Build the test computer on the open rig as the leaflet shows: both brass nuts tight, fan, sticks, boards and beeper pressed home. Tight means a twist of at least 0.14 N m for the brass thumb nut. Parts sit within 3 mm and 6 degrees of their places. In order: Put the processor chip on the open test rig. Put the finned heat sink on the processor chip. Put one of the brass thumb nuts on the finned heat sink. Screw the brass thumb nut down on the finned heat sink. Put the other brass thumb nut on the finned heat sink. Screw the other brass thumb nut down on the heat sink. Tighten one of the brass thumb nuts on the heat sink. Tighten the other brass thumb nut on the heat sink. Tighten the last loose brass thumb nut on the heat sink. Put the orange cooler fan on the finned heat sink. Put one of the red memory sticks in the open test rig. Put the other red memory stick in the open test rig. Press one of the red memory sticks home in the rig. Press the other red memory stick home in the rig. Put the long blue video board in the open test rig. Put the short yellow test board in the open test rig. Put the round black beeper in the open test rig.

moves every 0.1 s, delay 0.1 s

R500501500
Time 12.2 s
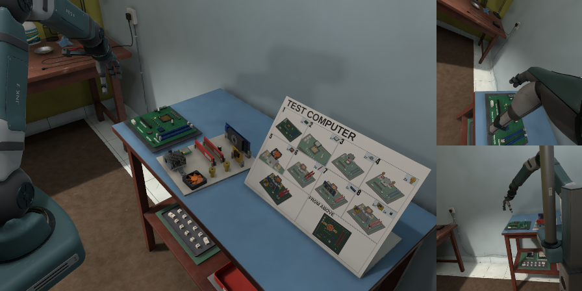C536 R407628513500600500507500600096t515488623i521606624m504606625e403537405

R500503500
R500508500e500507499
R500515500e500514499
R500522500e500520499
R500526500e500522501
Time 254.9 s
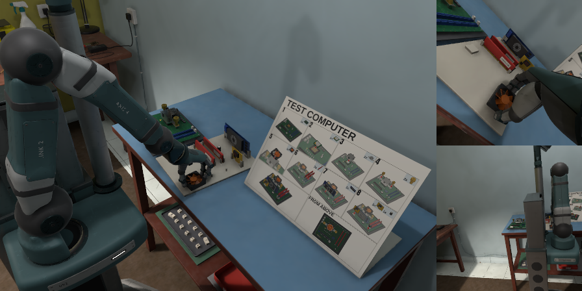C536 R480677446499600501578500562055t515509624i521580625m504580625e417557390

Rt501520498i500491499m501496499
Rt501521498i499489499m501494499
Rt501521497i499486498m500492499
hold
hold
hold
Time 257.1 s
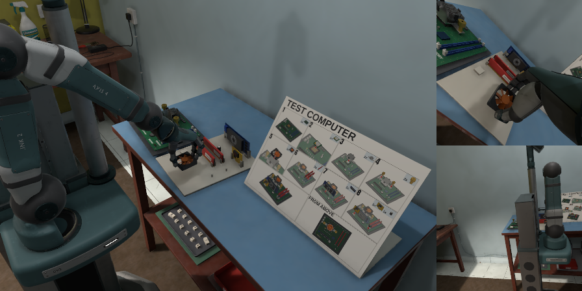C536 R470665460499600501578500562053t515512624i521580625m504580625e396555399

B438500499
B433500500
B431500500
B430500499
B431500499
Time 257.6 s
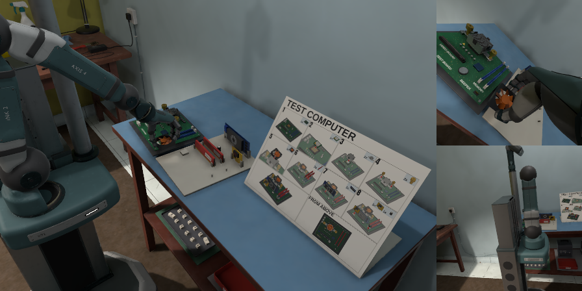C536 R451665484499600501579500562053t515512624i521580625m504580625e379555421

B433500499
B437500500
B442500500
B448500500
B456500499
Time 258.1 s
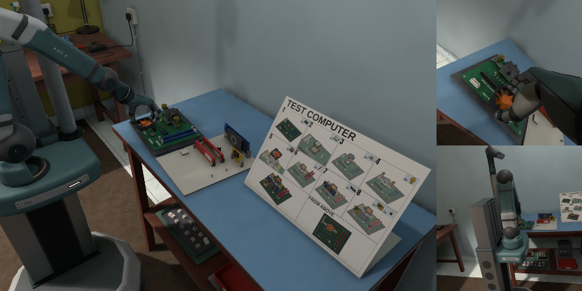C536 R430665511499600501579500562053t515512624i521580625m504580625e358555448

B465500499
B474500500
B484500500
hold
hold
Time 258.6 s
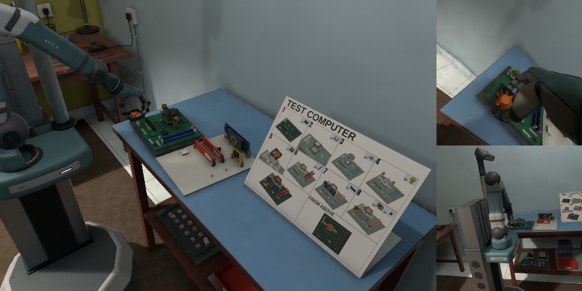C536 R419665525499600501579500562053t515512624i521580625m504580625e348555462

hold
hold
hold
hold
R519491504500502500500
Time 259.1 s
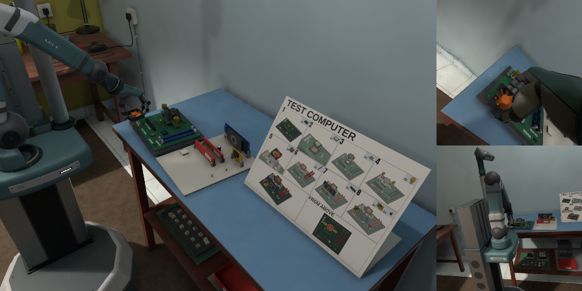C536 R420665525499600501579500562053t515512624i521580625m504580625e348555462

R539482508500505500500
R551485509500506500500
R553494509500505500500
R554503509499505500500
R550508508500504500500
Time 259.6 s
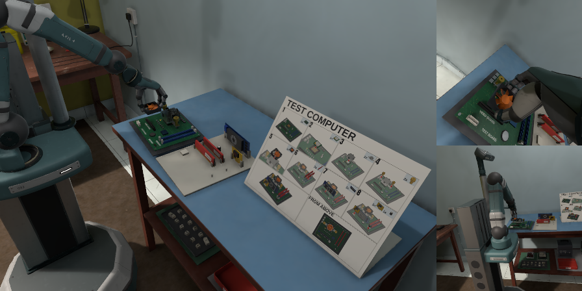C536 R439659529499600501583500556053t515512624i521580625m504580625e358557468

R532507505500503500500
hold
hold
R500501498
R501501499500500499500
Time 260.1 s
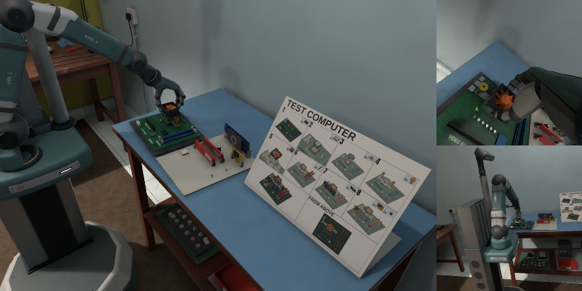C536 R452661531498600500585501552053t515512624i521580625m504580625e368561473

R500501500
R500502500
R501504500
R501505500
R501505500
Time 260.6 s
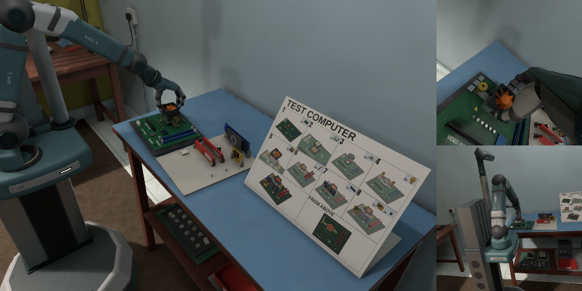C536 R453662531499600500585501552053t515512624i521580625m504580625e369561474

R500504500
R500504500
hold
hold
R500502500
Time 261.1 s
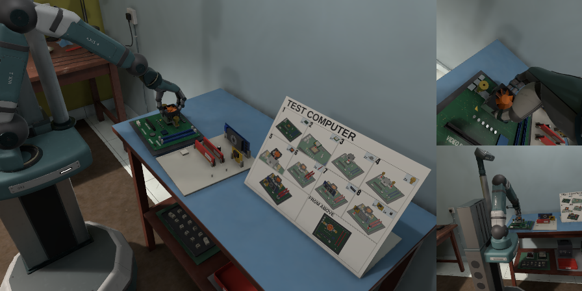C536 R453663531499600500585501552053t516512624i521579625m504580625e369561474

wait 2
Rt500511499i500493499m500496499
Rt500501500i500500501m500500501
Rt500498500i500502500m500502500
Rt500496500i500504500m500504500
Rt500493500i500508500m500508500
Ri500507500m500507500
Rt500497500i500504500
Rt499500500
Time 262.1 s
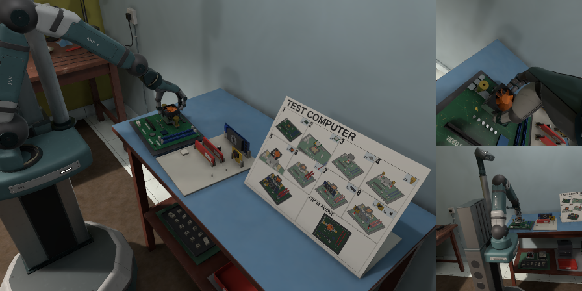C536 R453664531499600500585501552069t515504624i521588626m503588626e369561474

R500496500t500501500
R500488500m501500500
R500486500
hold
R500499500
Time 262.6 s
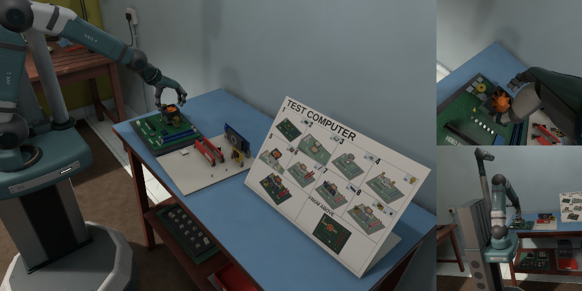C536 R453659531499600501585501552069t515505624i521588626m504589626e368560473

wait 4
R500501499
hold
hold
hold
R498498500499497499500t500512500i500489500m500488500
R496496500498496498500t500505500i500496500m500495500
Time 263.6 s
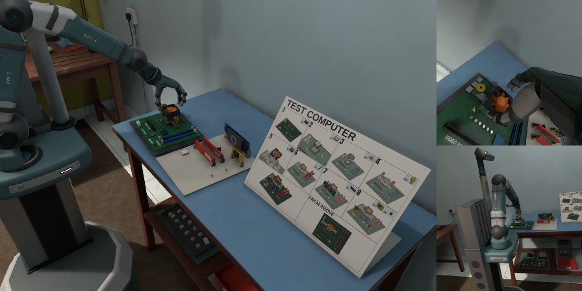C536 R453659531499600500585501552069t515505624i521588626m504589626e367560473

Rt500504500i500496500m500495500
Rt500503500i500495500m500494500
R500501500i500495500m500494500
Rt500504500i500495500m500494500
Rt500504500i500494500m500494500
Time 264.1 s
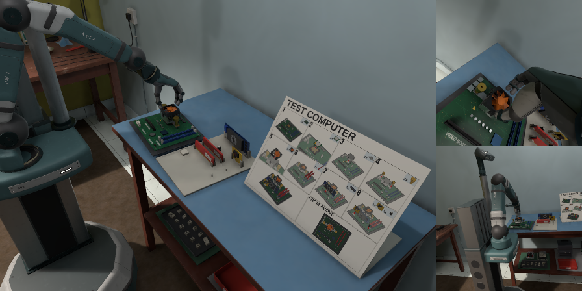C536 R452658531501600499583500555050t515513625i521578626m504577626e366560472

Rt500504500m500494500
Rt500504500i500494500m500494500
Rt500504500i500494500m500494500
Rt500505500i500494500m500494500
Rt500505500i500494500m500494500
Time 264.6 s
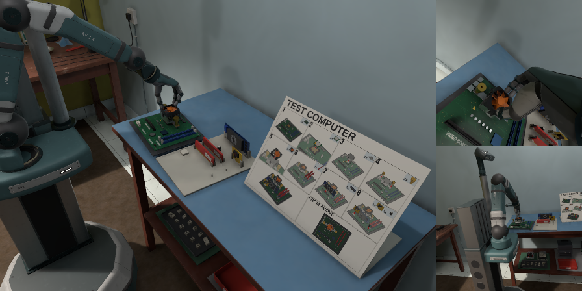C536 R452658531501600499583500555036t515519625i521570626m505569626e366560472

Rt500505500i500494500m500494500
Rt500505500i500494500m500494500
Rt500505500i500494500m500494500
Rt500506500i500494500m500494500
Rt500506500i500493500m500494500
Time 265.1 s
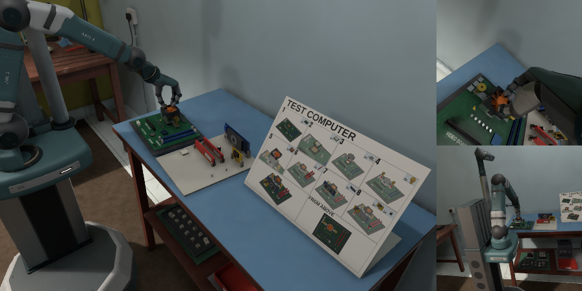C536 R452658531501600499583500555019t516526625i521561626m505559626e366560472

Rt500506500i500493500m500494500
Rt500506499i500493499m500495499
Rt499506500
Rt499505500
Rt500504500
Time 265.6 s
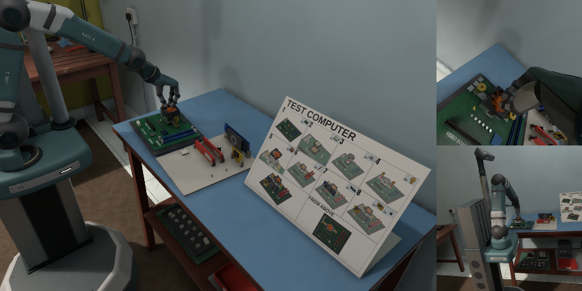C536 R452658531501600499583500555001t515535624i521551625m505551625e366560472

Rt500506500
hold
Rt500505498i500497499m500498499
Rt503522490i499485493m500492496
R500502500t504527487i498481491m500491495
